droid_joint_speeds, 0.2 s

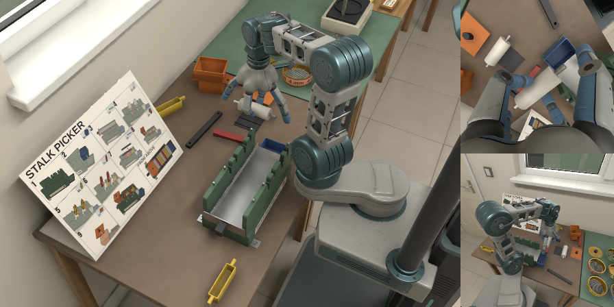R joints -23 52 -8 121 0 66 -119, 456 -73 162, 1 -1 -100, 1 100 -1, 29, tips 0 -23 156, 98 0 155, 0 24 158, -97 0 156. Torso joints 509. Camera 43 846 1115, 31 -58 -75, -88 -47 0

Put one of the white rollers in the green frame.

[-0.51, 0.38, -0.50, 0.13, -0.01, 0.37, 0.27, 0.91, 0.000, 0.000, 0.000, 0.000, 0.000, 0.000, 0.000, 0.000, 0.000, 0.000, 0.000, 0.000, 0.002]
